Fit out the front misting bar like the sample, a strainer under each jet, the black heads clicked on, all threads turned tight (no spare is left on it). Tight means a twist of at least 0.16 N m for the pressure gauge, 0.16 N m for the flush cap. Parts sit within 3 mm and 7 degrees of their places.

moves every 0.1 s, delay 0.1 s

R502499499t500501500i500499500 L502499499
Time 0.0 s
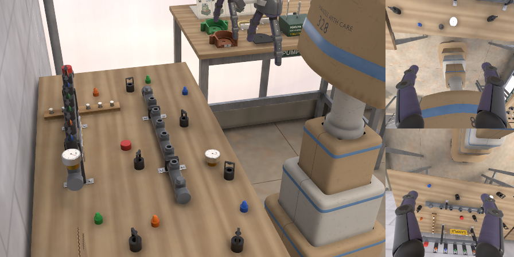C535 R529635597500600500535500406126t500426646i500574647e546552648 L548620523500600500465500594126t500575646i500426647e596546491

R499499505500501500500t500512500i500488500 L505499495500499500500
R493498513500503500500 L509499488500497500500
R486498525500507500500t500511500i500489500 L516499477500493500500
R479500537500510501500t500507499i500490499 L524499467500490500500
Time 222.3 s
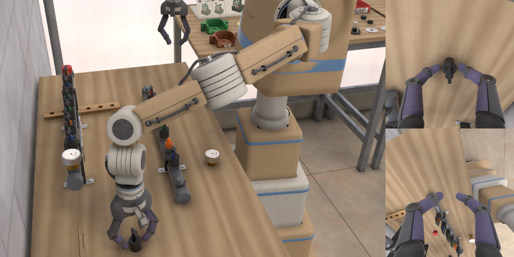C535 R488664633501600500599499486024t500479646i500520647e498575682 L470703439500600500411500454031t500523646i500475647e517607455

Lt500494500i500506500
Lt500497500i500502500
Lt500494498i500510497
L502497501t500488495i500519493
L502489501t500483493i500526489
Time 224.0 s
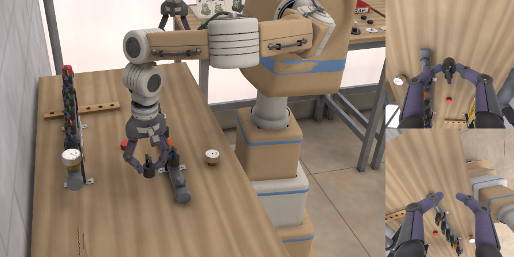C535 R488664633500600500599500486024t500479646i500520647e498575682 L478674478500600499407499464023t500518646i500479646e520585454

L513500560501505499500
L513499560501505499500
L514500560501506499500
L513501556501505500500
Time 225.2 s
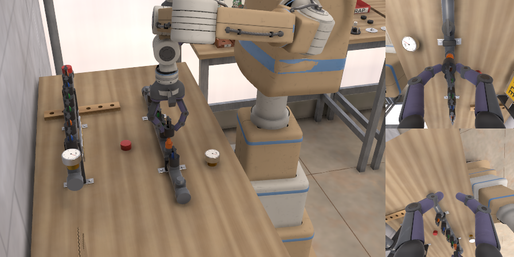C535 R488664634500600500599499486024t500479646i500520647e498575682 L487679521500600499403500476023t500518646i500479646e505585477

hold
L501499498
L501499497
hold
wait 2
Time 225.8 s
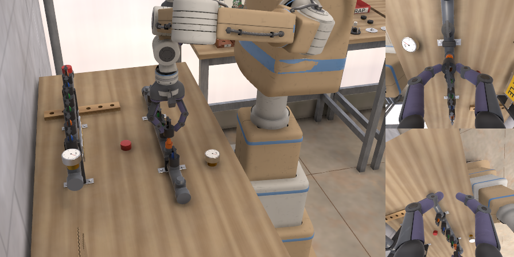C535 R488664634500600500599500486024t500479646i500520647e498575682 L487679520500600500403500476023t500518646i500479646e505585476

L501506500500502500500
L501513501500503500500
L501514500
L501512500
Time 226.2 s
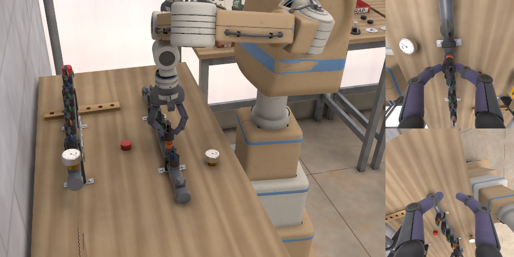C535 R488664634500600500599499486024t500479646i500520647e498575682 L487684520501600499402500479023t500518646i500479646e504588477

L501511500
L502511499
L501509499
L501508500
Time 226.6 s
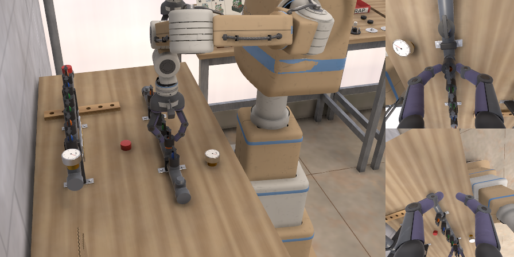C535 R488664634500600500599500486024t500479646i500520647e498575682 L487689520501600499402500478023t500518646i500479646e503592477

L501504500
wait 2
Lt500492497i500513496
Lt500499500i500501500
Lt500502500i500498500
Lt500504500i500496500
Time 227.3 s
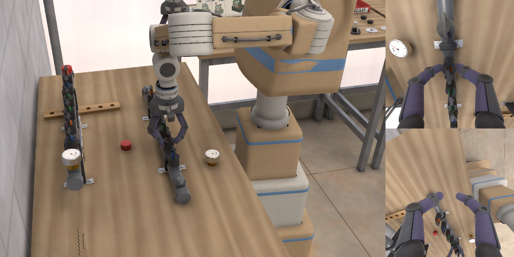C535 R488664634500600500599500486024t500479646i500520647e498575682 L487690520500600499402500478025t500520646i500478647e503593478

Lt500507500i500495500
Lt500507500i500495500
Lt500504500i500499500
hold
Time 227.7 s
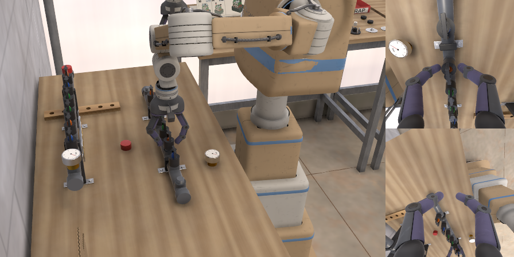C535 R488664634501600500599499486024t500479646i500520647e498575682 L487690520500600499402500478037t500527646i500473647e503593478

L502495500
L502489500
L502483500501499500500
L502478499
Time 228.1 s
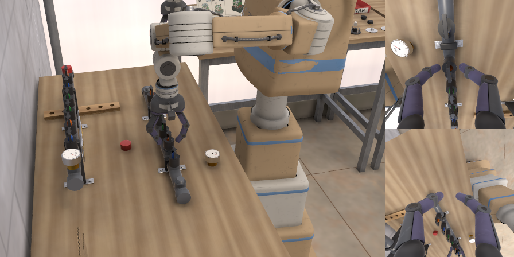C535 R488664634500600500599499486024t500479646i500520647e498575682 L487687520500600500402500478037t500527646i500473647e504590477

L502477499500499500500
L501480500
L501487500500499500500
hold
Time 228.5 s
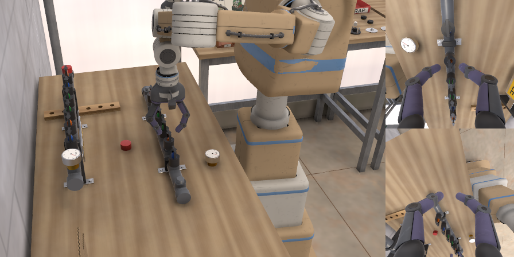C535 R488664634500600500599500486024t500479646i500520647e498575682 L487679520500600500403500477037t500527646i500474647e505585476

hold
hold
Lt500495500i500505500
hold
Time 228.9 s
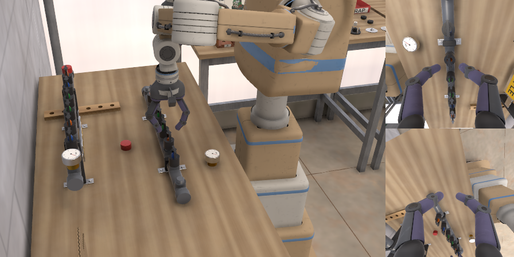C535 R488664634501600500599499486024t500479646i500520647e498575682 L487678520500600500403500476035t500526646i500474647e505585476

Lt500495500i500505500
Lt500495500i500505500
Lt500495500i500505500
Lt500495500i500505500
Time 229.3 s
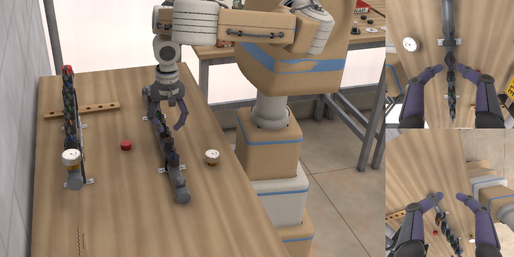C535 R488664634500600500599500486024t500479646i500520647e498575682 L487678520500600500403500476022t500519646i500480647e505585476

Lt500495500i500505500
Lt500495500i500505500
Lt500495500i500505500
Lt500495500i500505500
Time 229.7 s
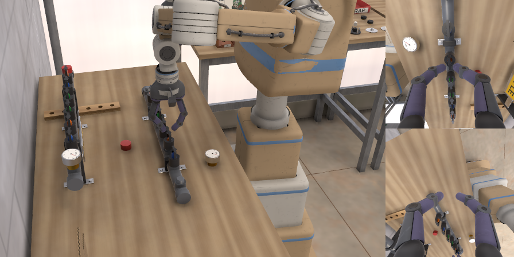C535 R488664634500600500599500486024t500479646i500520647e498575682 L487678520500600500403500476011t500513646i500486647e505585476

Lt500495500i500505500
Lt500495500i500505500
Lt500495500i500505500
Lt500496500i500505500
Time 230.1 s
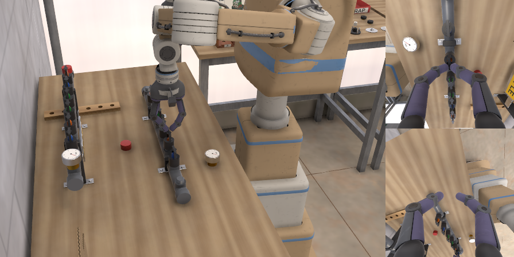C535 R488664634500600500599500486024t500479646i500520647e498575682 L487678520500600500403500476000t500507646i500491647e505585476

Lt500496498i500506497
Lt500483491i500525486
Lt500477487i500533479
Lt500484492i500523487
Lt500492496i500513494
L501499499499500500500t500500499i500503499
hold
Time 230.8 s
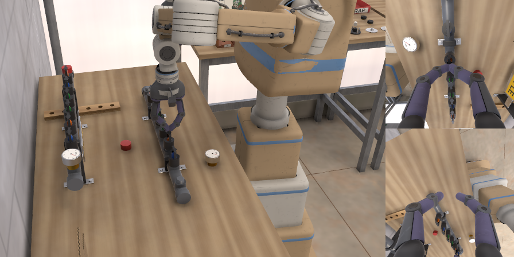C535 R488664634500600500599500486024t500479646i500520647e498575682 L487678520500600500403500476000t500505645i500494646e505585476

Lt500499499i500503499
L502498500
hold
L502501499
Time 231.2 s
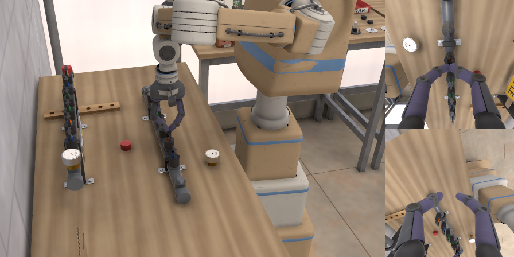C535 R488664634500600500599499486024t500479646i500520647e498575682 L487678520500600499403500477000t500507645i500493646e505585476

L501505499
L501509500
L501510500t500495498i500507497
L502512500e497506504
